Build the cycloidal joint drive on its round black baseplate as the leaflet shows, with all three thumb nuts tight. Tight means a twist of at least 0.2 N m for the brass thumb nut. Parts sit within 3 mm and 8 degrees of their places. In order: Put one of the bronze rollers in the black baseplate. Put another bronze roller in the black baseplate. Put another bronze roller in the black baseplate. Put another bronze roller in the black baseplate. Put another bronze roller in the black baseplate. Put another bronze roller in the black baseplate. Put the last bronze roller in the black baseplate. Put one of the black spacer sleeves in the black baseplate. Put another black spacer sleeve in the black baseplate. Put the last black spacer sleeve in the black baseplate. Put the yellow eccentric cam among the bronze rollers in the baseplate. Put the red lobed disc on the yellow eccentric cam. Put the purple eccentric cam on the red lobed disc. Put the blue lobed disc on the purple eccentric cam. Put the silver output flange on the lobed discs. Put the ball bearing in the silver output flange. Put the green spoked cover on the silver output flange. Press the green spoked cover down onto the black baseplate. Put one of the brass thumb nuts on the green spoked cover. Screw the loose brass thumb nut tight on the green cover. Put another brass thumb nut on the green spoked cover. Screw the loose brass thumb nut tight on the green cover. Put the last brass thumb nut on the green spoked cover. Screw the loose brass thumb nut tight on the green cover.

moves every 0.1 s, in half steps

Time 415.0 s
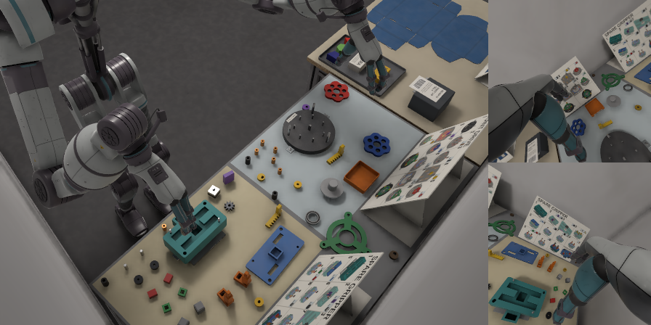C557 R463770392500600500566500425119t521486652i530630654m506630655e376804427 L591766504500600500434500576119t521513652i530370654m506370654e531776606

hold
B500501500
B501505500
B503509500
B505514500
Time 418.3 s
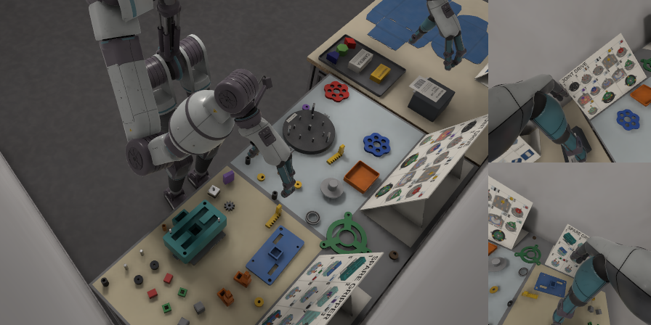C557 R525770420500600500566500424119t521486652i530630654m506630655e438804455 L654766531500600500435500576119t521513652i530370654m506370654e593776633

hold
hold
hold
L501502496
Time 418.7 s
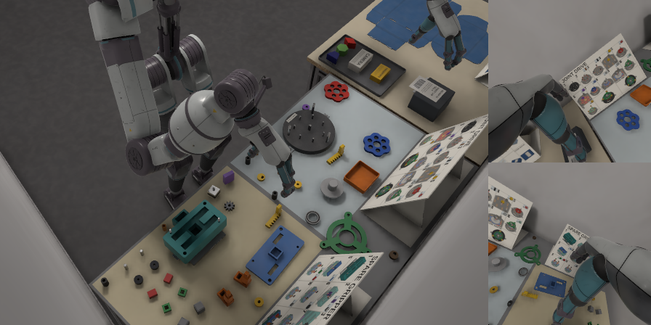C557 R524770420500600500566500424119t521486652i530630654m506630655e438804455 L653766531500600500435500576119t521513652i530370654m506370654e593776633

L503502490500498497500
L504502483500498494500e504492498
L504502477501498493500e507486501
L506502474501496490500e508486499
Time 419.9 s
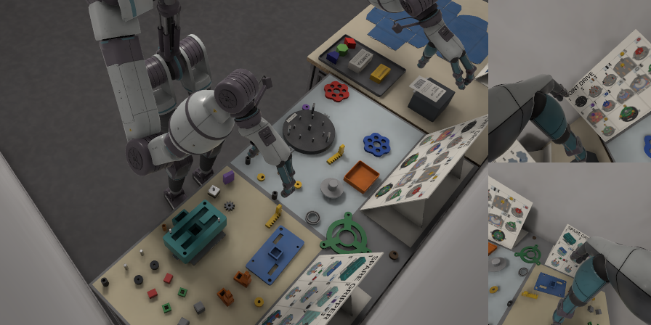C557 R524770420500600500566500424119t521486652i530630654m506630655e438803455 L659769509527596500433519571119t521514652i530370654m506370654e599766630

L500518448495504475500e510472503
L495518446493506474500e510470503
L491522448492508475500e510468503
L489528451494512476500e510468506
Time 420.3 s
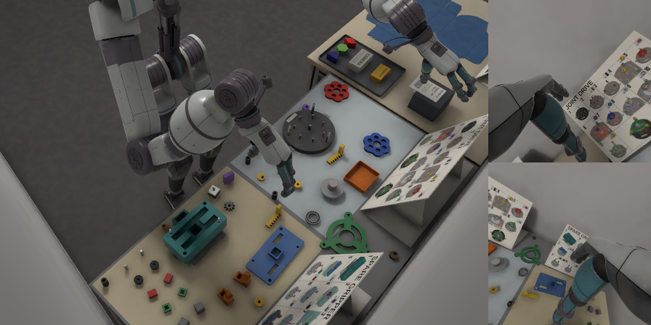C557 R524770420499600500566500424119t521486652i530630654m506630655e438804455 L659773498543590495439533573119t521514652i530370654m506370654e601760630

L489522454491514477500e509464511
L489510460488518477500e510456519
L490494468482522477500e510446529
L488484477480526480500e508440538
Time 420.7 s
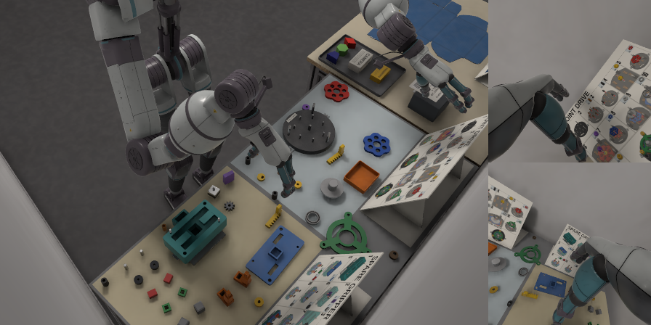C557 R525770420500600500566500424119t521486652i530630654m506630655e438804455 L657775490555582485453545575119t521514652i530370654m506370654e603751633

L483488486480530486500e502438544
L478498498484532491500e500440547
L473510511488532495500e496444549
L466524521492532501500e492450550
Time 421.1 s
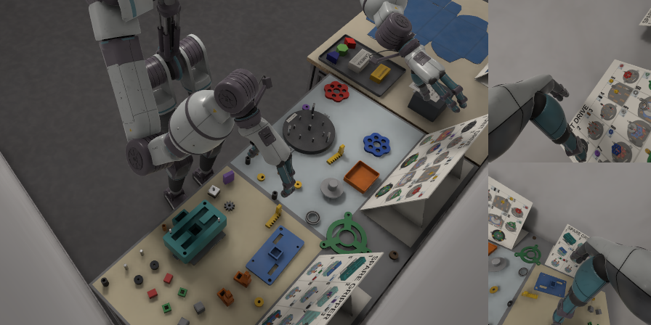C557 R524770420500600500566501424119t521486652i530630654m506630655e438804455 L653774487557573462476559577119t521514652i530370654m506370654e603739642

L463528529493534505500e489452551
L459540539498532509500e486458551
L456552549503530513500e484464550
L454552555504530514500e481468547
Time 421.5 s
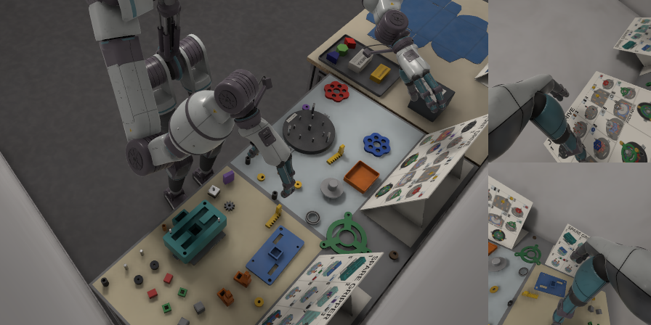C557 R524770420500600500566500424119t521486652i530630654m506630655e438804455 L644781494544574450490560580119t521514652i530370654m506370654e601731652

L453556562507528516500e480472546
L453556565509524521500e480474546
L452560567510522522500
L453556565510520522500
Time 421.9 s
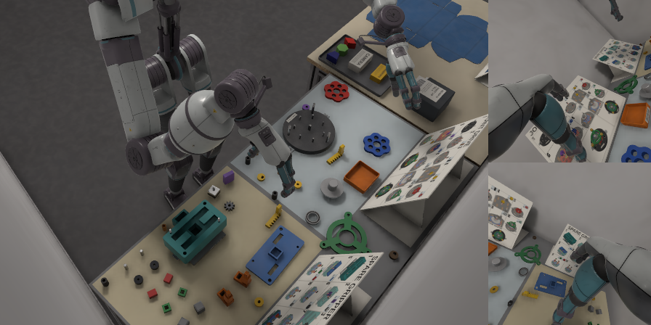C557 R524770420500600500566501424119t521486652i530630654m506630655e438804455 L633793507526581448498554584119t521514652i530370654m506370654e597726661

L454550564510518519500
L457548561510514519500e483492530
L459546555511512517500
L466540550510512516500
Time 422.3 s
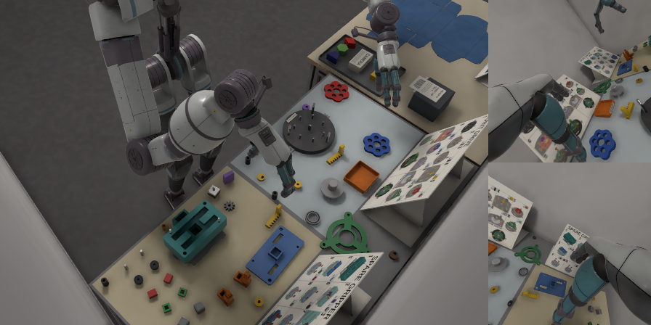C557 R524770420500600500566500424119t521486652i530630654m506630655e438804455 L623804520510587452500548588119t521514652i530370654m506370654e593724668

L472528539507510514500
L477526533507506511500
L482518524506504508500
L490510515503504505500
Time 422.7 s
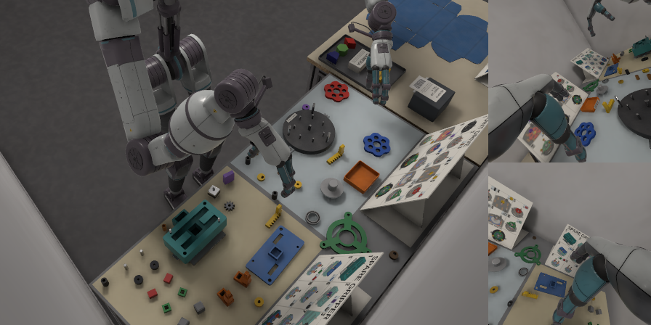C557 R525770420500600500566500424119t521486652i530630654m506630655e438804455 L618808526502589455501545589119t521514652i530370654m506370654e591724671

L495504506
hold
hold
hold
R502500501
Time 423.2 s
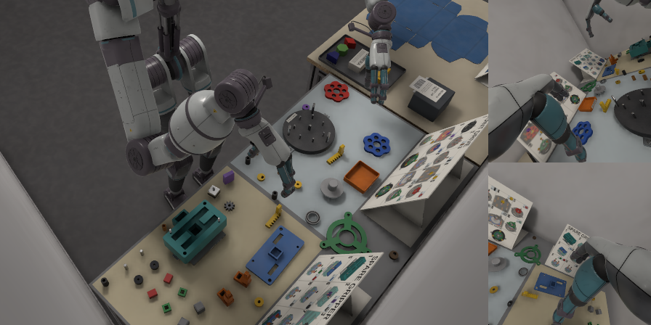C557 R524770420500600500566500424119t521486652i530630654m506630655e438804455 L617809528499590456502544590119t521514652i530370654m506370654e591724672

R507498501496498499500
R520494501493498496500e489492491
R531492503487496494500e481486482
R540488505482492490500e475482477
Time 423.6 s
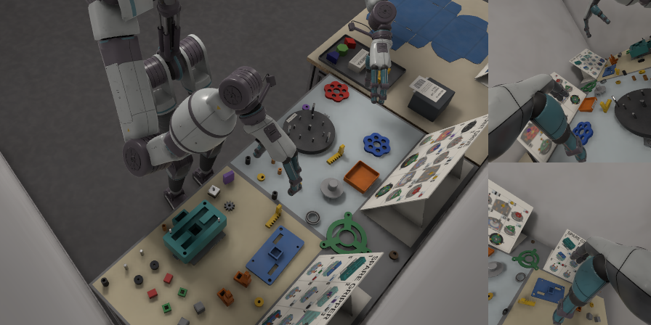C557 R529768420502600493567493426119t521486652i530630654m506630655e437802453 L617809528499590456502544590119t521514652i530370654m506370654e591724672

R549494513479490488500e471484473
R557492519478488486500e466476469
R563498527476482485500e460472467
R566502537476478482500e454468464
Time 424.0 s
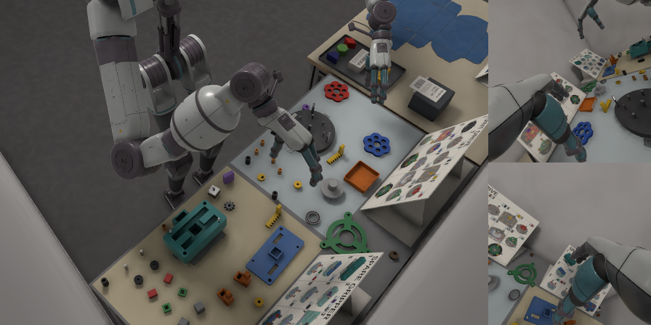C557 R542767423513596477573475436119t521486652i530630654m506630654e430796446 L617809528499590456502544590119t521514652i530370654m506370654e591724672

R564520546479476482500e447470463
R559530554480472483500e444466464
R551542561484468484500e439462464
R539554569490466484500e435460466
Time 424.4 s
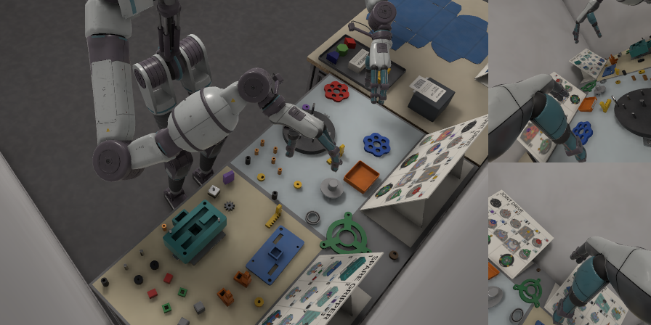C557 R555774435527591468580460456119t521486652i530630654m506630654e420789438 L617809528499590456502544590119t521514652i530370654m506370654e591724672

R526568574496466486500e432460469
R512576576501466490500e434458473
R498580574505466491500e434458476
R485584571508468494500e436460480
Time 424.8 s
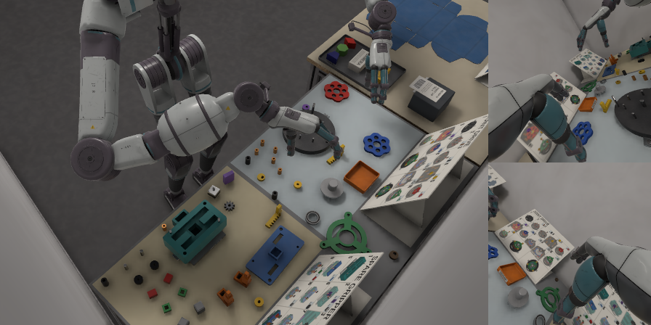C557 R557787448539588473585455473119t521486652i530630654m506630654e408780433 L617809528499590456502544590119t521514652i530370654m506370654e591724672

R476582566511472496500e442464482
R470572558514476499500e448464485
R465566551514478502500e452468489
R467552543513482500500e461472491
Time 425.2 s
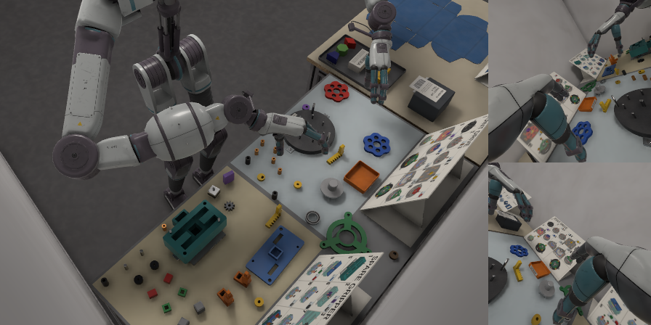C557 R552803461543589486588455485119t521486652i530630654m506630654e397774430 L617809528499590456502544590119t521514652i530370654m506370654e591724672

R472540534510486501500e471478494
R479530522509490502500e480486496
R490516512e490490497
hold
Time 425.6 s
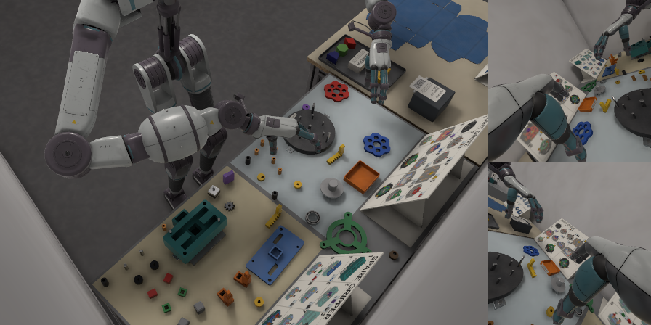C557 R547809467544590494589456489119t521486652i530630654m506630654e393771429 L617809528499590456502544590119t521514652i530370654m506370654e591724672

hold
hold
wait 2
L501500498
L501498496
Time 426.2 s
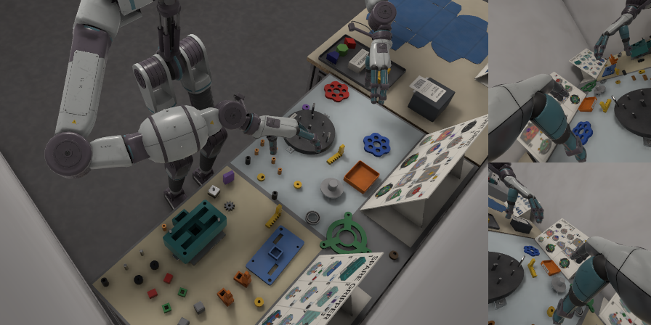C557 R547809467543590494589456489119t521486652i530630654m506630654e393771429 L617809527499590456502544590119t521514652i530370654m506370654e591724671

L501496493498500499500
L502494491
L505494488497498497500
L504492485495498496500
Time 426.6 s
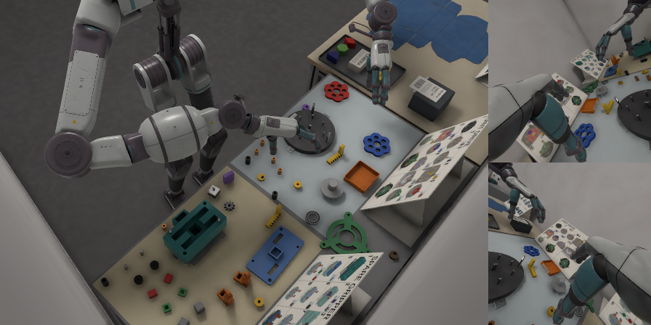C557 R547809467543590494589456489119t521486652i530630654m506630654e393771429 L618808525501589454502546589119t521514652i530370654m506370654e591724671

L503492484495498496500
L505492481495498496500
L507490480495498496500
L507490480497498495500
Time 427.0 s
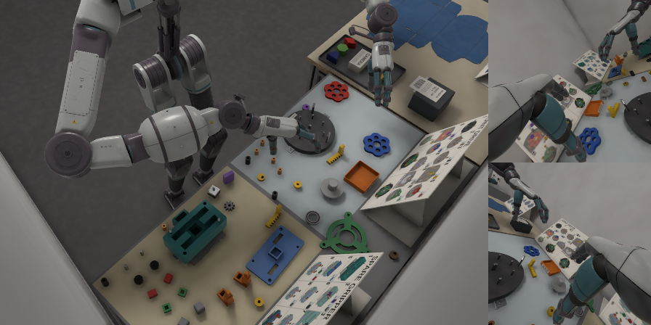C557 R547809467543590494589456489119t521486652i530630654m506630654e393771429 L619806521504588452502548588119t521514652i530370654m506370654e592725669

L506488477495498493500
L506490474494496495500
L506492474494496495500
L508490472495496493500
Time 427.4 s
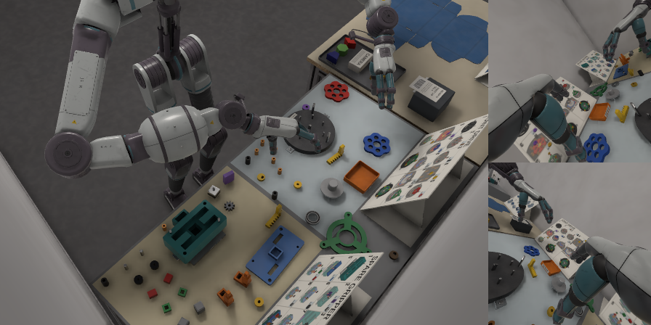C557 R547809467543590494589456489119t521486652i530630654m506630654e393771429 L621804516509585449502551586119t521514652i530370654m506370654e594726666

L508490472495496493500
L506490471497496495500
L506492474497494495500
L508492472497494495500
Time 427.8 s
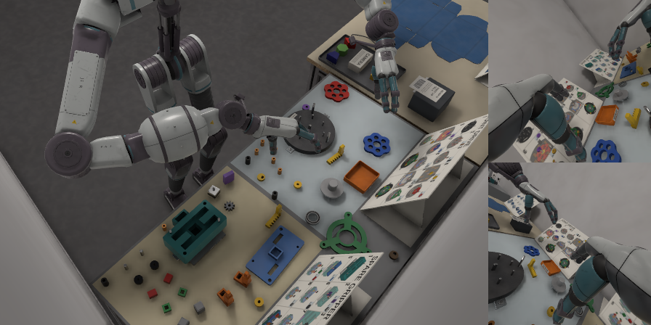C557 R547809467543590494589456489119t521486652i530630654m506630654e393771429 L622802510514584447501553585119t521514652i530370654m506370654e595729663

L505500475498494496500
L506496474498494496500
L505500475498494496500
L505502478500494497500e502528488
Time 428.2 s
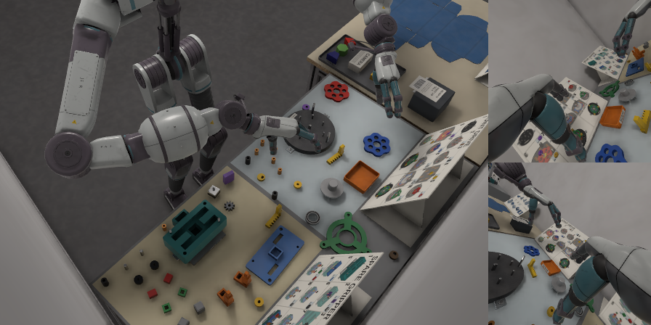C557 R547809467543590494589456489119t521486652i530630654m506630654e393771429 L624802505518583447499554584119t521514652i530370654m506370654e596733660

L503508481501494498500
L501508483503494497500
L500514484504494498500e499536492
L502510488503494500500e495536496
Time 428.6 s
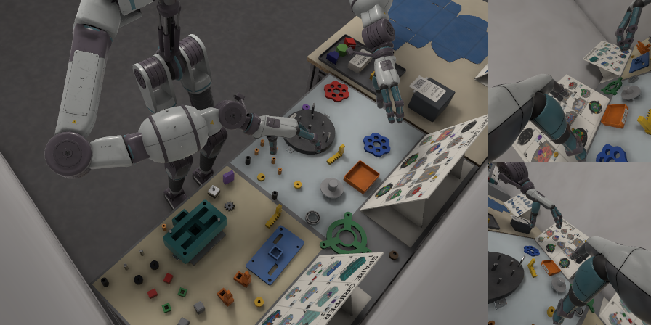C557 R547809467543590495589456489119t521486652i530630654m506630654e393771429 L624804501521584450496552585119t521514652i530370654m506370654e597738658

L501516493504496501500e494536498
L503510497504496501500e493532499
L500518503506496502500e492532501
L500514503504498501500e491532505
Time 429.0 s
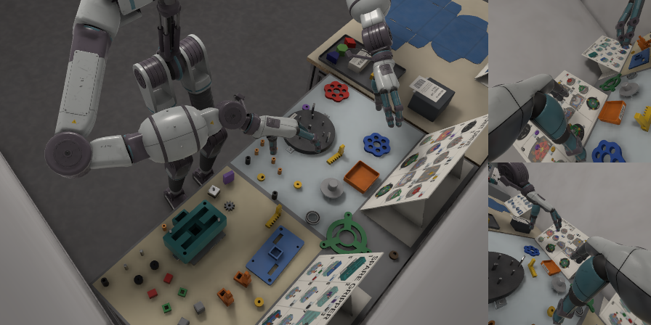C557 R547809467543590494589456489119t521486652i530630654m506630654e393770429 L624807501521586453493549587119t521514652i530370654m506370654e595745658

L500514506506498502500e491532505
L498518509507500504500e489532507
R500498500 L497514510505500504500e486530507
L497514513505500504500e484528510
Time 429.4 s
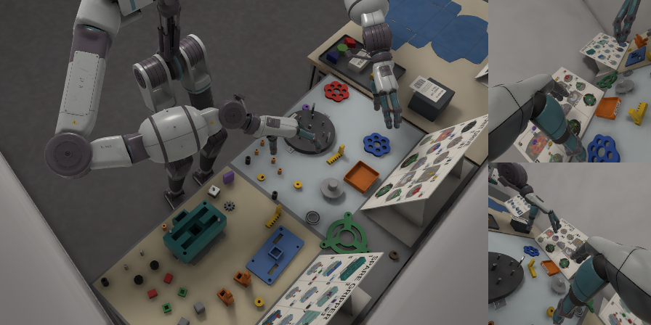C557 R547809467543590494589456489119t521486652i530630654m506630654e393771429 L624811503519588457492545589119t521514652i530370654m506370654e593751659

L496518517506502505500e484530510
L495518519506502505500e484528513
L492516519503504505500e484526513
L493512520503504505500e483524514
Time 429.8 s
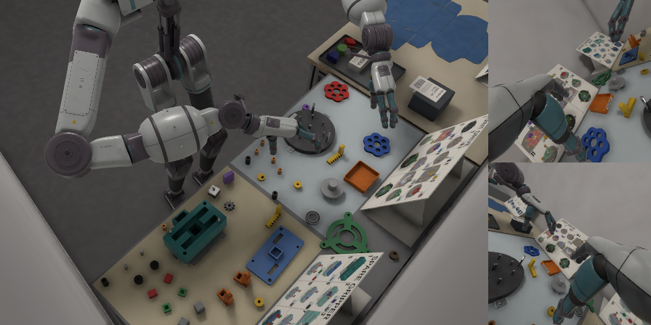C557 R547809467543590495589456489119t521486652i530630654m506630654e393771429 L622814507515590459492542590119t521514652i530370654m506370654e590757662

L495512522503504505500e482524516
L494510523503504505500e480524515
L494510523502504504500e480522517
L492508525500506506500e480520517
